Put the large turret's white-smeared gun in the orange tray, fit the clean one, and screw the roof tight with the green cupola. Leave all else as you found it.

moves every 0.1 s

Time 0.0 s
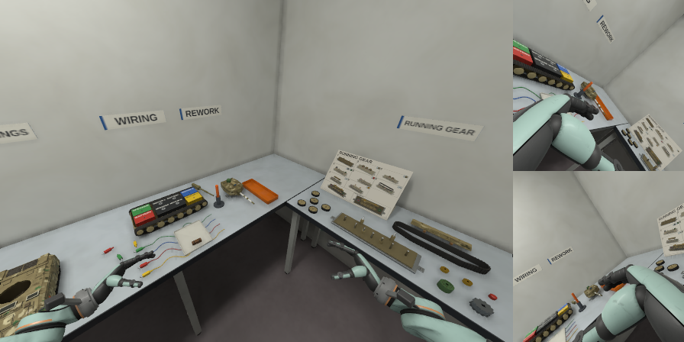C528 R555614332404511526525488596081t513490603i518589604m503590605e624592238 L419619328597498525525488404081t513510603i518411604m503411605e368583233 E487526

R500499499 L500498499
E495510
E483532
E470556
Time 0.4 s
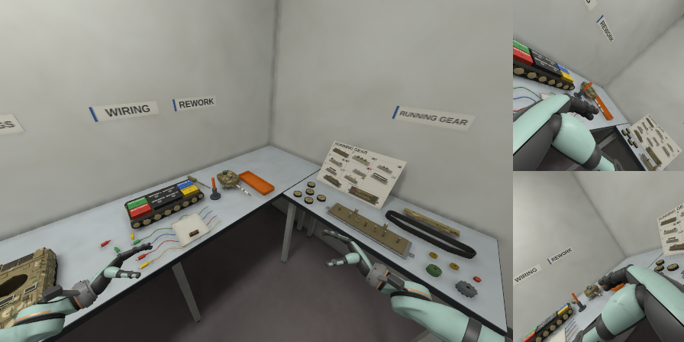C533 R551612335403511522521488597081t513490603i518589604m503590605e624591243 L416618325596498529529488405081t513510603i518411604m503411605e368581229 E485530

E464566
E471554
hold
hold
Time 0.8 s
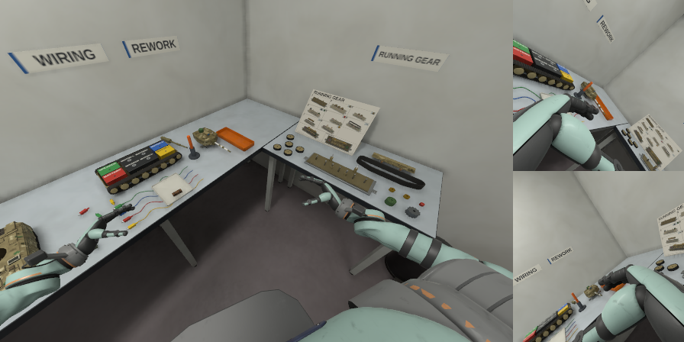C545 R538609342401511511509488599081t513490603i518589604m503590605e621587260 L405614317592498540539488409081t513510603i518411604m503411605e369577216 E478543

hold
hold
hold
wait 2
B502499501
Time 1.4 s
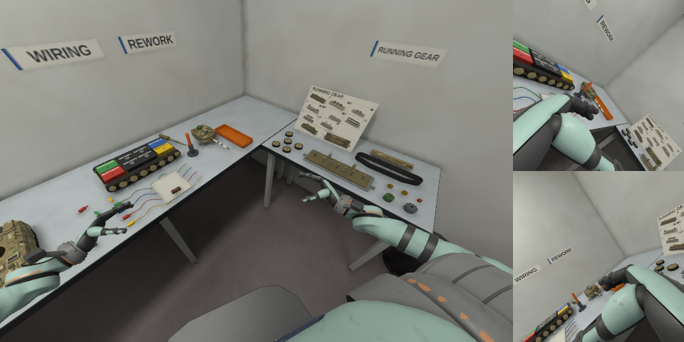C545 R538609343401511510509488599081t513490603i518589604m503590605e621587261 L405614317592498540540488409081t513510603i518411604m503411605e369577216 E478543

B506495505
B512491509
B518486514
B524482518
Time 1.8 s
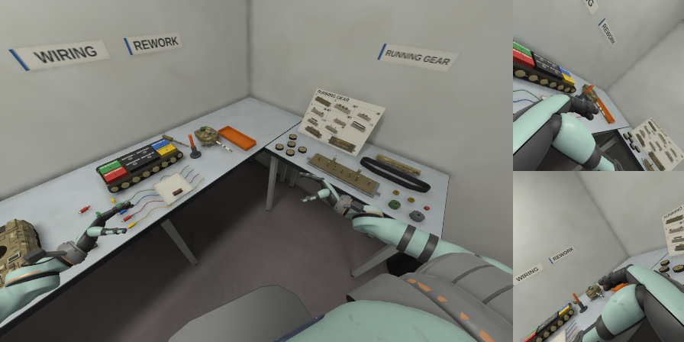C545 R538608343401511511509487599081t513490603i518589604m503590605e622587262 L405614318592498540540488409081t513510603i518411604m503411605e370577217 E478543

B529478522
R501500503 L501500503 B535475527
B539471530
B543468533
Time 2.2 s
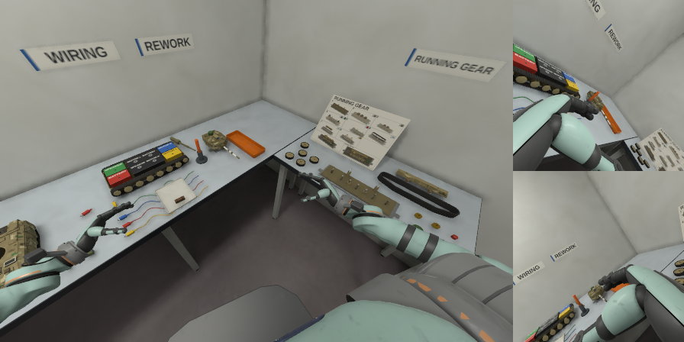C545 R538608343401511511509487599081t513490603i518589604m503590605e621587257 L405614317592498540540488409081t513510603i518411604m503411605e369577215 E478543

B547466536
B551464538
B553462540
B555460542
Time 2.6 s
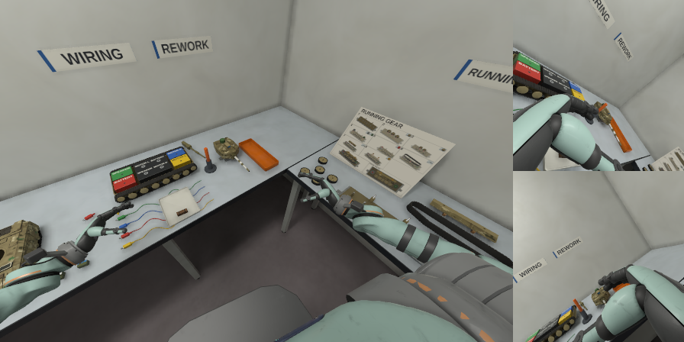C545 R538608343401511510509488599081t513490603i518589604m503590605e620587255 L405614317592498540540488409081t513510603i518411604m503411605e368577214 E478543

B556460543
B557459543
B557459543
B556460543
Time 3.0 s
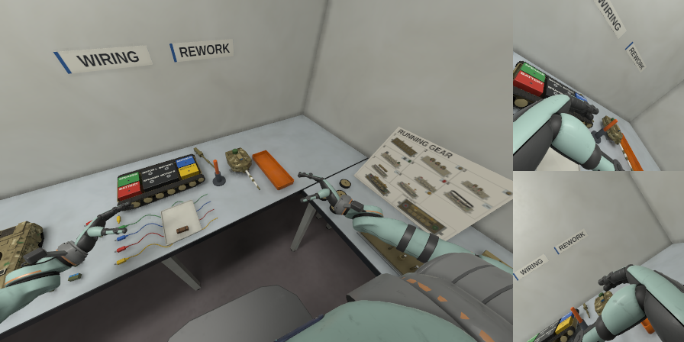C545 R538608343401511510509488599081t513490603i518589604m503590605e620587255 L405614317592498540540488409081t513510603i518411604m503411605e368577214 E478543

B555461541
B553462539
B550465538
B546467536
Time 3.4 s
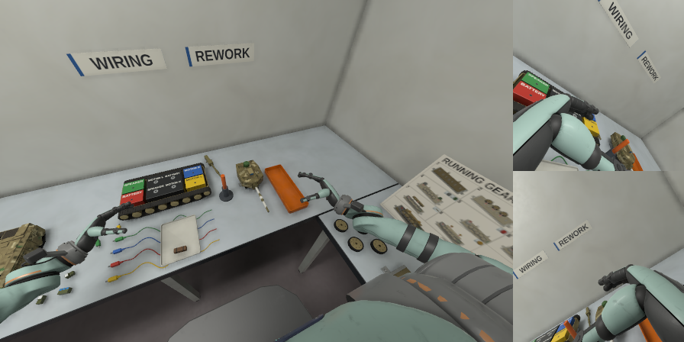C546 R538609343401511510509488599081t513490603i518589604m503590605e621587260 L405614317592499540540488409081t513510603i518411604m503411605e369577215 E478543

B542469532
B538472529
B533476525
B528479521
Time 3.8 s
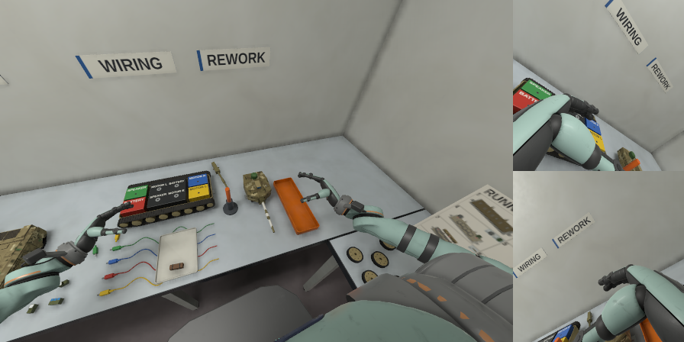C546 R538609342401511510509488599081t513490603i518589604m503590605e620586257 L405614316592499540540488409081t513510603i518411604m503411605e368577214 E478543

B522483517
B516488513
B511492509
hold
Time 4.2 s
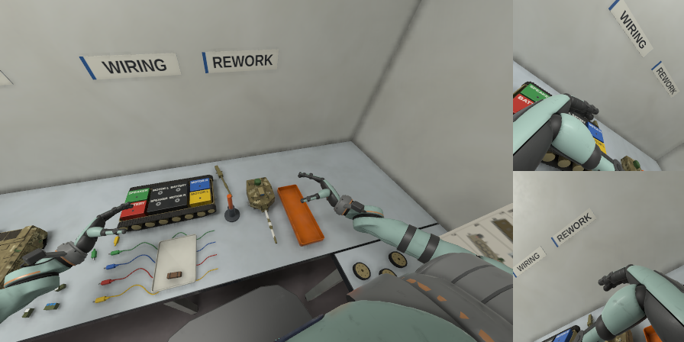C546 R538609342401511510509488599081t513490603i518589604m503590605e621586259 L405614316592499540540488409081t513510603i518411604m503411605e369577214 E478543

hold
hold
hold
hold
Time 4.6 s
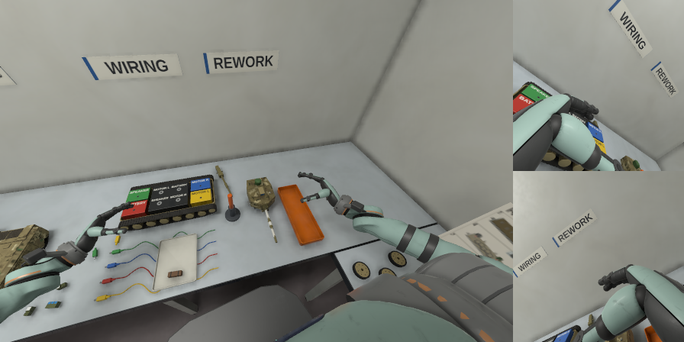C545 R538608343401511510509487599081t513490603i518589604m503590605e621587261 L405614317592498540540488409081t513510603i518411604m503411605e370577216 E478543

hold
hold
hold
hold
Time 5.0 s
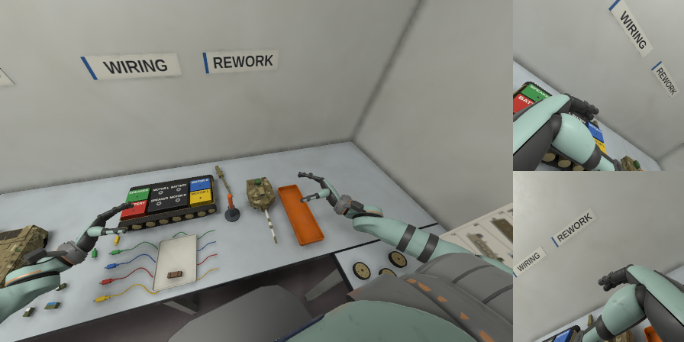C545 R538609343401511510509488599081t513490603i518589604m503590605e621587260 L405614317592498540540488409081t513510603i518411604m503411605e369577215 E478543

hold
R500502499 L500502499
R500509500e501506503 L500509500e499508502
R500516500e502511504 L501516500e497515502
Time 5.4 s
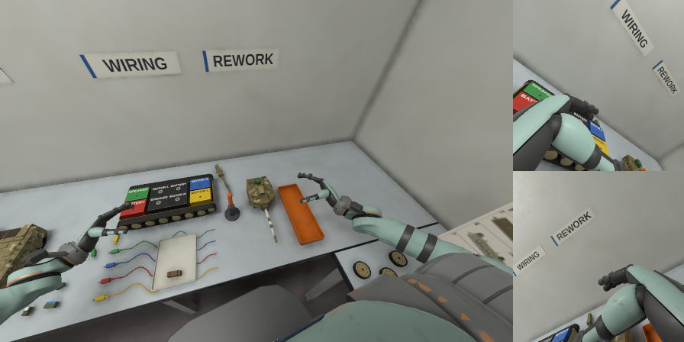C546 R538609342401511510509488599081t513490603i518589604m503590605e621585261 L405615317592498540540488409081t513510603i518411604m503411605e370576216 E478543

R500521500e502516504 L500522500e497520502
R500524500e500517504 L499525500500500500500e498522503
R500521499499500500500e500516503 L500521499e498520502
R500517499e501514502 L501517499e497517501
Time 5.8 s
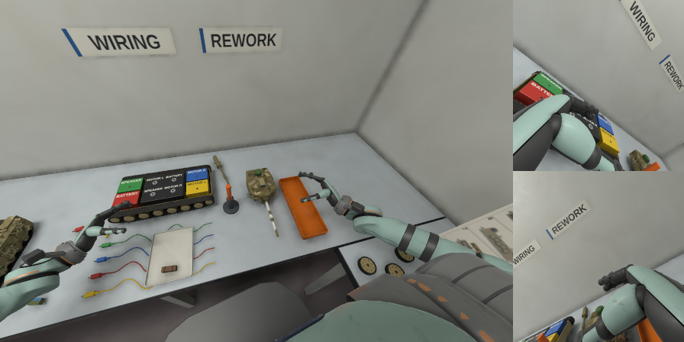C547 R539610338401511510509489599081t513490603i518589604m503590605e623583258 L407616313592498540540487409081t513510603i518411604m503411605e370576213 E478543

R501517499e501515503 L501516498e497517501
R501518499e500516503 L500518499500500500500e497519501
R500518499e500516503 L500518499e497519501
R500517499e500515503 L500517499e497518501
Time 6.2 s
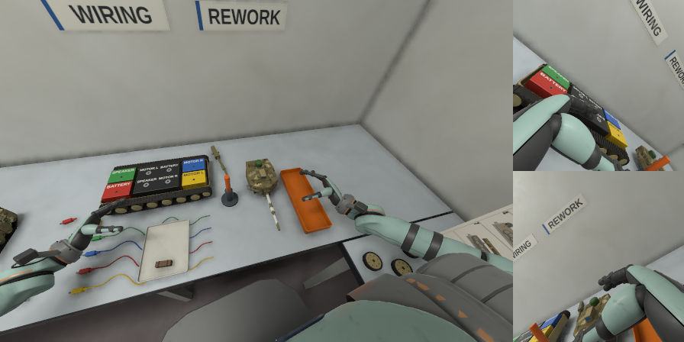C549 R541609334401511511509489599081t513490603i518589604m503590605e625579255 L409615309592498540540487409081t513510603i518411604m503411605e371574209 E478543

R500517499e500514503 L500517499e497518501
R500516498501500500500e500513503 L500516499e496517501
R501513498e501512503 L501512499e495515501
R501507499e502508503 L501506499e495511500
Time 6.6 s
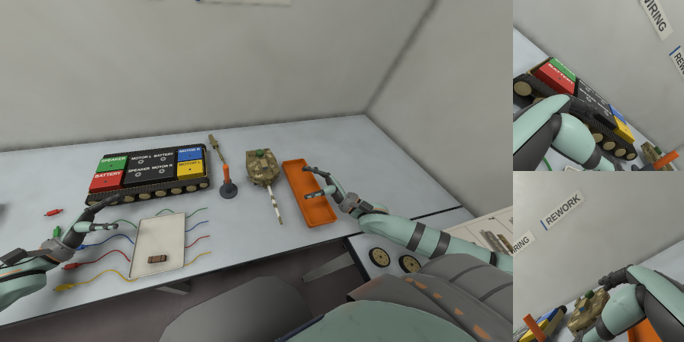C551 R543607330401512511510488599081t513490603i518589604m503590605e627576252 L410612305592499540540487409081t513510603i518411604m503411605e370572206 E478543

R500501499e501503501 L500500499501500500500
Re500500501 L500497499
R501498498
hold
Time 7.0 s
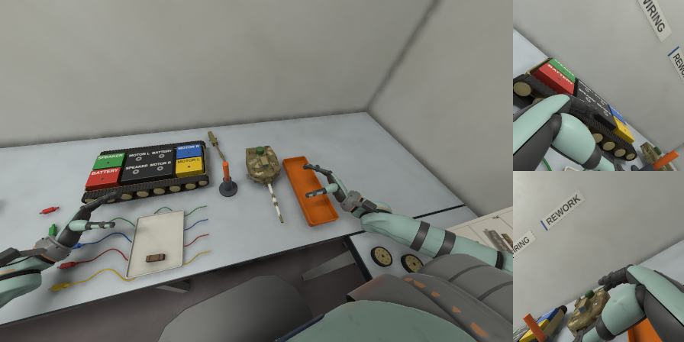C552 R544604328401511511510488599081t513490603i518589604m503590605e628574251 L411610303592498540540488409081t513510603i518411604m503411605e370571204 E478543

hold
R491497507498497498500t500504501i500497501m500496500 L500495500501498502500t500497501i500503501m500504500
R481493516496494496500t500509501i500491501m500491500 L502490499501496505500t500491501i500509501m500509500
R471489525492491492500t500511501i500489501m500488500 L507488499500496509500t500488501i500511501m500512500
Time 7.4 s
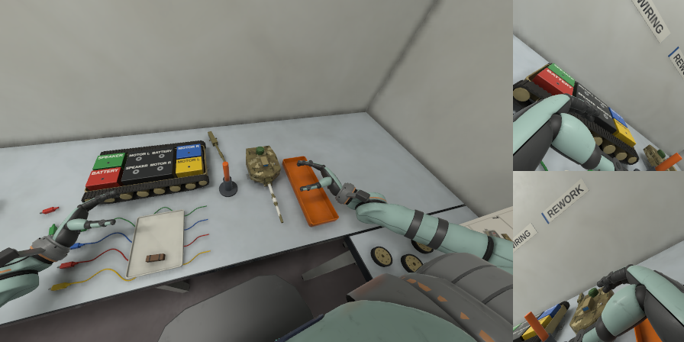C552 R538603333401516504503492600074t513496605i518582606m503583605e628573257 L412607303590503543544491410074t513504605i518418606m503417605e370570202 E478543

R465485532489490486500t500513500i500488500m500488500 L514487500498496511500t500488500i500512500m500512500
R467481537486494481500t500511500i500490500m500488500 L523488501495498513500t500490500i500510500m500512500
R473478539484499477500t500511500i500489500m500489500 L531489501493501515500t500495500i500503500m500502500
R485476538483505476500t500513499m500495499e483463550 L536491500490504515500t501476497i500515499m500509499
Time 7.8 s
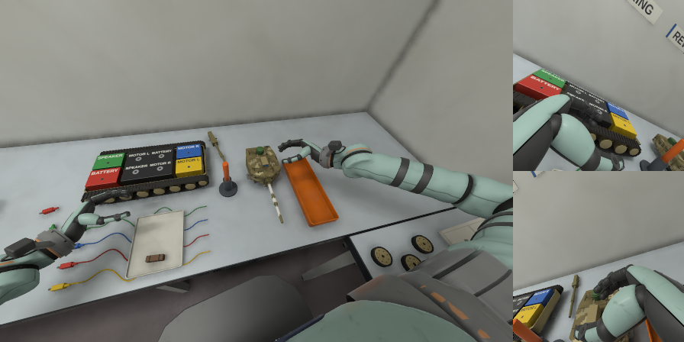C552 R525596349410543490497515599046t513510605i518568606m503569605e623563283 L423604304587525543546492412052t513493605i518428606m503428605e371572198 E478543

R498475536484511477500t500501500i500500499m500499500 L540493501488506516500t500497500i500503500m500503500
R507478532484516479500t500502500i500497500m500498500 L543493502488507517500t501484498i500511499m500508499
R510482527484518481500t500498500i500499500 L544494504488507518500t499508500i500496500m500499500
R508488522484518481500 L544494506489507519500
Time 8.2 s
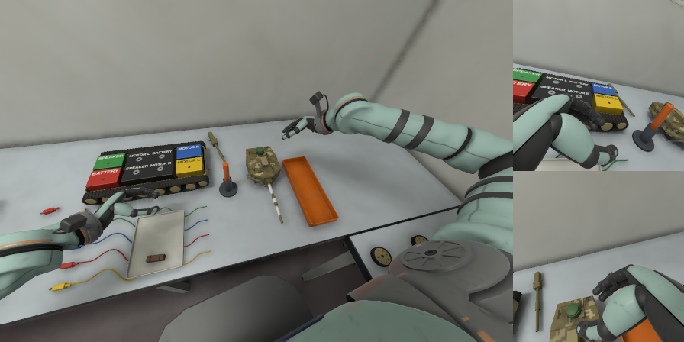C552 R528588363425567496528537589041t513513604i518566605m503567605e616551298 L442602306580554528540487409037t513483604i518435605m503433605e372578209 E478543

R504496518484517481500 L544494509491507520500i500494500
R495505512485515480500 L544495512493505521500
R486514508487512477500 L544495513496503522500
R476522504491508472500 L542494513500502523500
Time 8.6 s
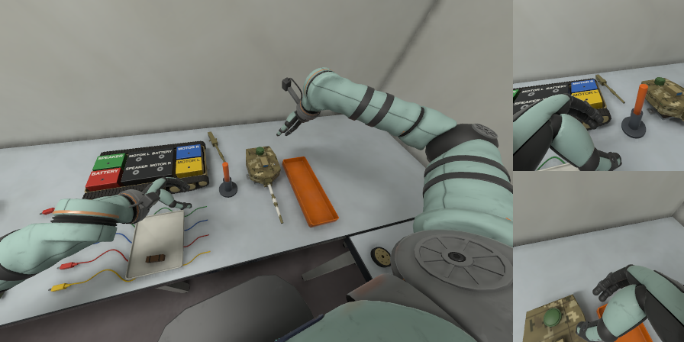C552 R525594368449586493558540571041t513512604i518566605m503566605e601553313 L461601310560578517537492408046t512490604i518431605m503431605e379580238 E478543

R468527501496504469500 L539494512503501522500
R465527499502501470500 L531494509505499517500
R467525498506498473500 L522494505505499512500
R473519498507496478500 L511496501503499507500e514497517
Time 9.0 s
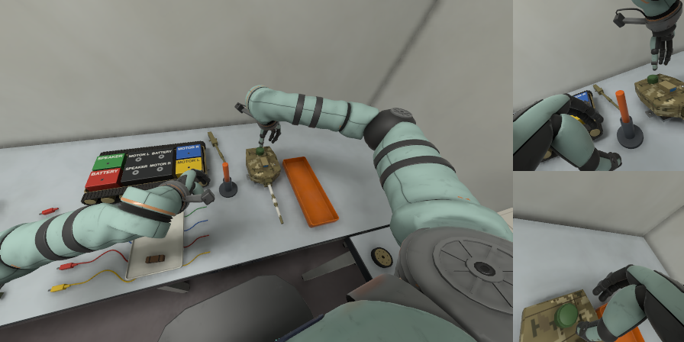C552 R513606369490599496570510571041t513512604i518566605m503566605e574555327 L473600314540589523538506408046t512490604i518431605m503431605e394580260 E478543

R481513499506496485500 L503498499e503497506
R490506499504498493500
hold
R500499498
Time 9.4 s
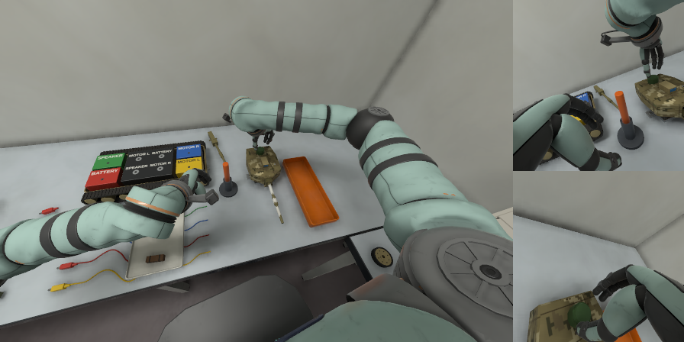C552 R510608369500600500568500573041t513512604i518566605m503566605e565557329 L473599314539589523539507408046t512490604i518431605m503431605e395579261 E478543

hold
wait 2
R500498498
R500497498 L500498498
R500497498
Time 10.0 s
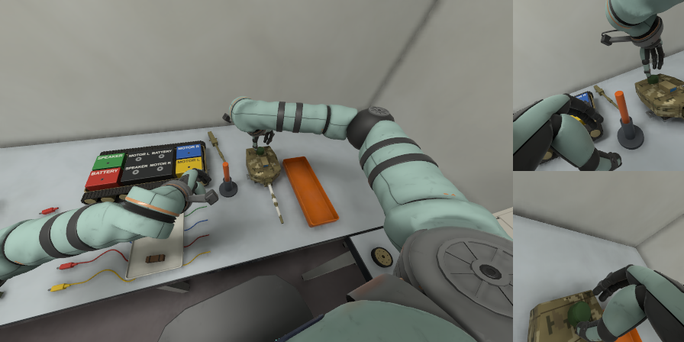C552 R509608369499600500568500573041t513512604i518566605m503566605e565557329 L473599314540589523539507408046t512490604i518431605m503431605e395579261 E478543

hold
hold
R500506499500500499500
R500513499t500503500i500497500m500497500
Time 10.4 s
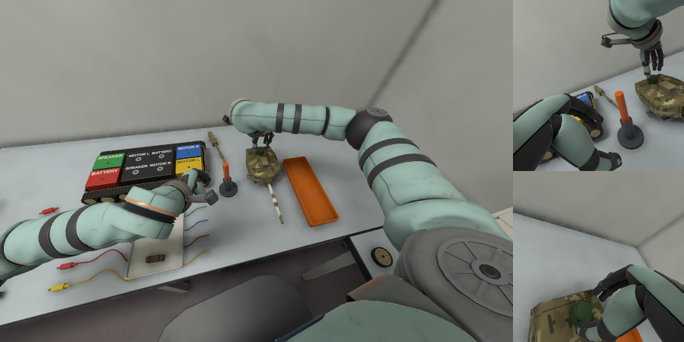C552 R509610369500600500568500573041t513512604i518566605m503566605e564557329 L473599314540589523539507408046t512490604i518431605m503431605e395579261 E478543

R500514499t500505500i500495500m500495500
R500511498i500495500m500495500 L500498499
R500506498t500504500i500495500m500495500
R500502499t500504500i500495500m500495500
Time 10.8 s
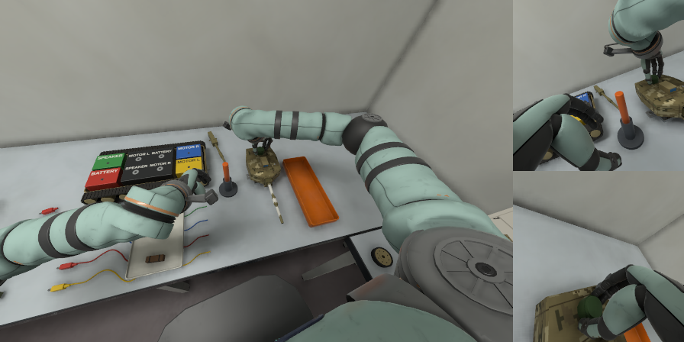C552 R509615369500600500568500573030t513517604i518560605m504560605e564560329 L473599314540589523539507408046t512490604i518431605m503431605e395579261 E478543

R500499499500499500500t500504500i500495500m500495500
R500498499500498500500t500499500i500494500m500495500
R500499499500495500500i500499500m500495500
R500499499500490500500t500506499i500496499m500499500
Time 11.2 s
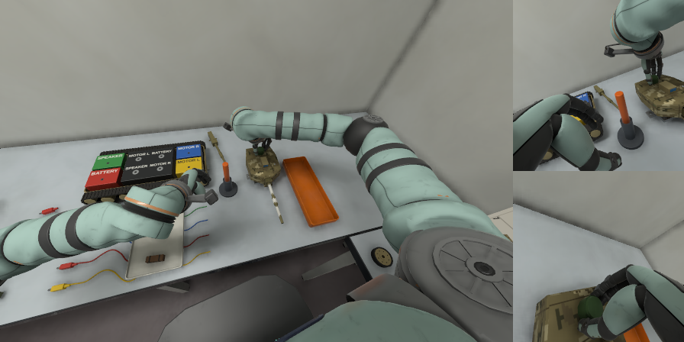C552 R509615369501600500564500577028t513516605i518558606m503555606e565561329 L473599314540589523539507408046t512490604i518431605m503431605e395579261 E478543

R499498498500480500500t501516496i500491497m500498498
R499498498500470501500t502521494i499486495m500495497
R500498499500460501500t501516497i499488497
R500498499500451500500t501514497
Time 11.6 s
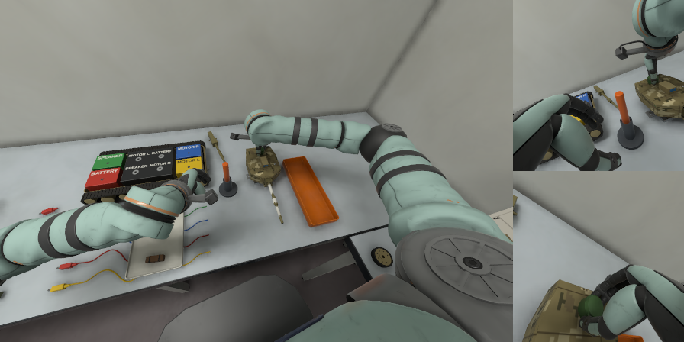C552 R509615369500600499517501598025t513519604i517557606m503556605e575564325 L473599314540589523539507408046t512490604i518431605m503431605e395579261 E478543

R499498498500448500500t501516496i500487496
R499498498500447501500t501518495i500485495
R499498498500446501500t501520494i500484495m501493498
R500498497500447501500t502521494i499483495
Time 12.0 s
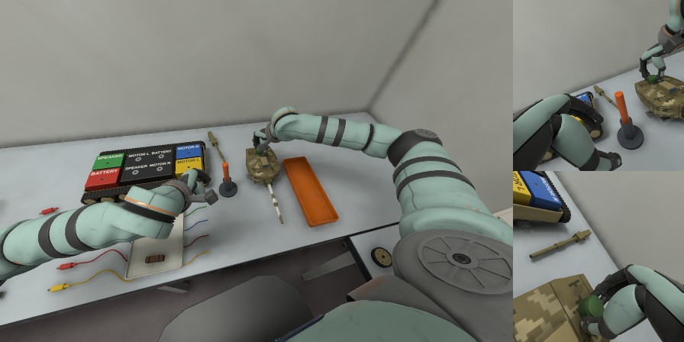C552 R509615368501600500440501580024t512520604i518557606m503556605e589562320 L473599314539589523539507408046t512490604i518431605m503431605e395579261 E478543

R500498498500447501500
R500498498500448500500i499483494
R500498498500448500500
R499498498499447501500
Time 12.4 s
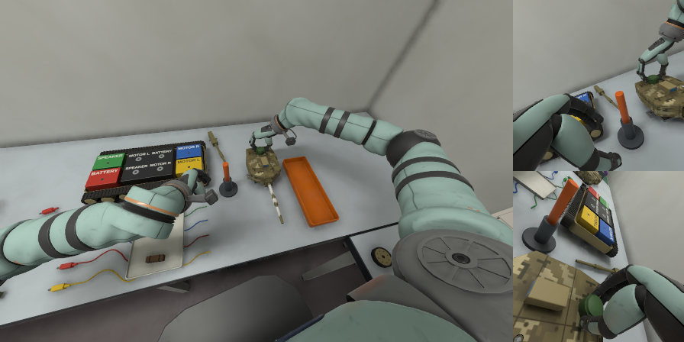C552 R509615369501600501401501513024t513520604i517558605m503556605e589563320 L473599314540589523539507408046t512490604i518431605m503431605e395579261 E478543

R500498498499447501500
R500498497500448500500
R500498497500455500500
R500498498500464500500
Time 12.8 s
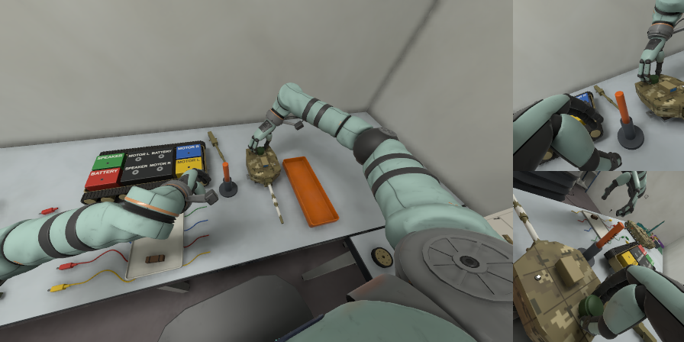C552 R509615368499600499417499444024t513520604i517557605m504556605e573566325 L473599314539589523539507408046t512490604i518431605m503431605e395579261 E478543

R500498498500476499500
R500498498501486499500
R501498498501493499500
hold
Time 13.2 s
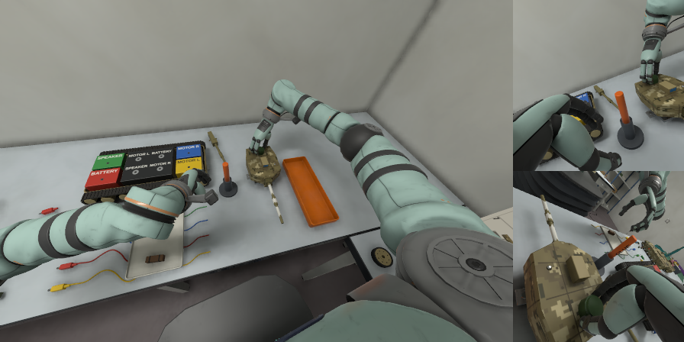C552 R509615368500600500430500429024t513520604i517557605m504555605e565566327 L473599314540589523539507408046t512490604i518431605m503431605e395579261 E478543

hold
R500498498500505500500t501516496i500488497m500495498
R500498498500512500500t500506499i500496499m500498499
R500498498500521500500t500499500i500501500m500501500
